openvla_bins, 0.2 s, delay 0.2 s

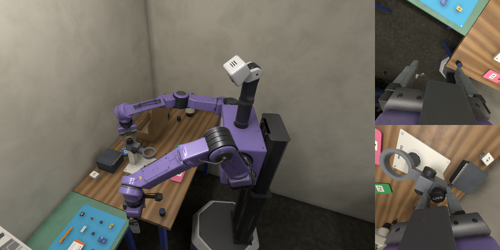R -331 89 1266, -3 75 66, -94 20 -27, 43. L -195 373 891, -2 77 63, 6 -63 77, 94. Base. Camera 1084, 2 -77 -63

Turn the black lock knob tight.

128 128 128 131 66 71 117 128 128 128 128 128 128 255 128 128 128
